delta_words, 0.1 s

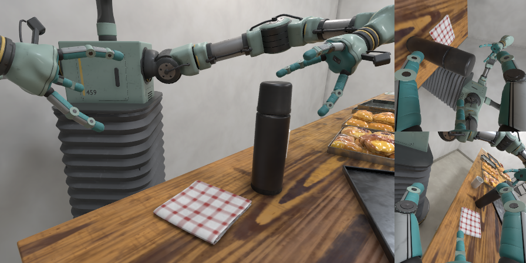R -205 67 500, 60 41 69, 76 -3 -65, 142, tips 0 -82 147, 71 41 147, -71 41 147. L 241 55 564, -84 51 -21, -23 -67 -70, 142, tips 0 82 147, 71 -41 147, -71 -41 147. Camera 322, 0 30 95, 100 0 0

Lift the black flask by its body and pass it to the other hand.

R right 21 down 14 near 8 tipaway 5 cw 12 tipright 3t500500500i500500500 L right 12 down 12 away 8 tipaway 4 ccw 6 tipleft 10
